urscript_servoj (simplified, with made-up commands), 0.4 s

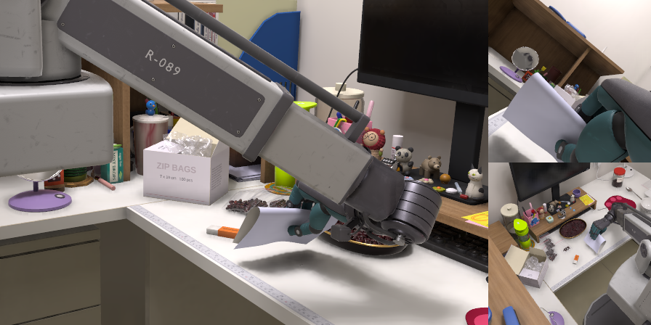R joints 30 59 110 60 -112 -129, 454 -39 819, -7 66 -75, -5 75 66, 0, tips 15 37 121, 21 53 121, 4 50 123, -12 47 119, -28 50 106. Torso joints 696. Camera -219 -872 1189, 55 80 -25, 83 -56 4
servoj([0.5223, 1.0345, 0.110, 1.0551, -1.9619, -2.2509])
rq_move(255)
set_thumb([0.015, 0.037, 0.121])
set_index([0.021, 0.053, 0.121])
set_middle([0.004, 0.050, 0.123])
set_ring([-0.012, 0.047, 0.119])
set_little([-0.028, 0.050, 0.106])
set_torso([0.696])

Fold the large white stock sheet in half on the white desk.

servoj([0.5442, 1.0182, 0.124, 1.0329, -1.9689, -2.2759])
set_index([0.021, 0.052, 0.121])
set_middle([0.004, 0.051, 0.123])
set_little([-0.028, 0.050, 0.107])
